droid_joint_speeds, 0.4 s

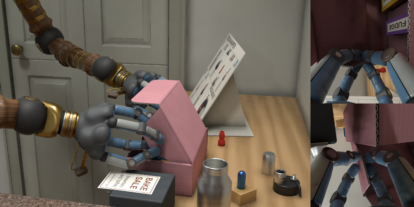R joints 69 56 -126 107 -44 -32 57, 726 -157 125, 89 37 -28, -6 69 72, 19, tips 0 -21 178, 18 1 178, 1 18 177, -20 -1 178. L joints 78 32 -116 105 -18 -23 98, 731 74 127, 87 -40 -28, -48 -60 -64, 8, tips 0 13 178, 12 1 178, -2 -15 178, -15 -2 177. Torso joints 454. Base. Camera 934 -1014 494, -22 93 -30, 97 23 0

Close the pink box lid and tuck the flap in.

[0.00, 0.00, 0.00, 0.00, 0.00, 0.00, 0.00, 0.85, 0.000, 0.000, 0.002, 0.003, -0.001, 0.001, -0.002, 0.006, 0.003, -0.002, 0.001, 0.002, 0.00, 0.00, 0.00, 0.00, 0.00, 0.00, 0.00, 1.00, 0.000, 0.000, 0.000, 0.000, 0.000, 0.000, 0.003, 0.002, -0.002, 0.000, 0.000, 0.000, 0.000, 0.000, 0.000, 0.000]
